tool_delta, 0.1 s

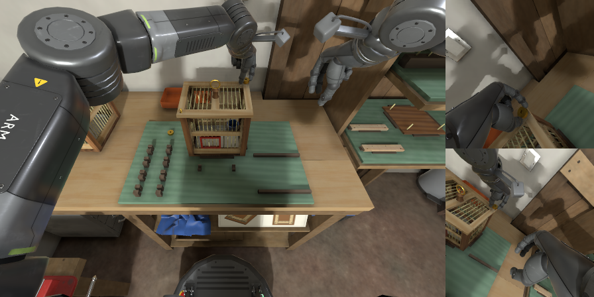R 229 267 377, 0 100 0, 0 0 100, 30, tips 15 24 125, 24 69 125, 6 69 125, -10 40 66, -21 39 60. L 76 338 561, 3 100 4, -26 5 -96, 1, tips 2 -35 124, 29 -57 125, 7 -44 69, -10 -42 61, -22 -40 56. Base. Head 0 50. Camera 1396, 0 79 62, 100 0 0

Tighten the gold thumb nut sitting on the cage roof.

R500500500500500500501t500500500i500500500m500501500r500500500l500500500 L499499501500500500504t497503500i502496500m500500499r500500500l501500499
